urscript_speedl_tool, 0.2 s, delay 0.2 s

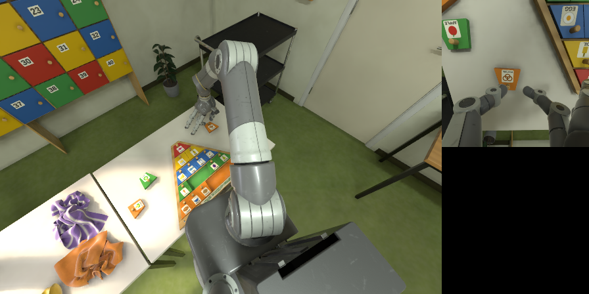R -80 855 717, 1 100 -2, -76 0 -65, 31, tips 0 -28 176, 30 125 157, 0 26 178, -30 125 157. Base. Camera 946, 0 85 53, 100 0 0

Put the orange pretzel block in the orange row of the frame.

speedl(in_tool([-0.012, -0.010, 0.053, 0.00, 0.00, 0.00]), a=5)
rq_move(204)
set_thumb([0.000, 0.000, 0.000])
set_index([0.000, 0.000, 0.000])
set_middle([0.000, 0.000, 0.000])
set_ring([0.000, 0.000, 0.000])
set_base([0.000, 0.000, 0.00])
